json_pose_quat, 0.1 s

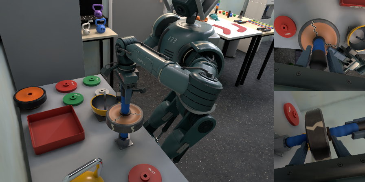R 334 192 928, 15 99 0, 0 0 100, 62. L 342 240 1030, -1 0 -100, 20 -98 0, 42. Base. Camera 441 909 1507, -17 -82 -55, -98 17 6
{"right": {"position": [0.334, 0.192, 0.928], "rotation": [0.051, 0.052, 0.707, 0.704], "gripper": 0.062}, "left": {"position": [0.342, 0.240, 1.030], "rotation": [0.002, -0.995, -0.098, 0.004], "gripper": 0.042}, "base": [0.000, 0.000, 0.000]}

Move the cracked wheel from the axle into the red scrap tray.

{"right": {"position": [0.334, 0.191, 0.928], "rotation": [0.050, 0.053, 0.705, 0.705]}, "left": {"position": [0.342, 0.239, 1.030], "rotation": [0.002, -0.995, -0.099, 0.004]}}
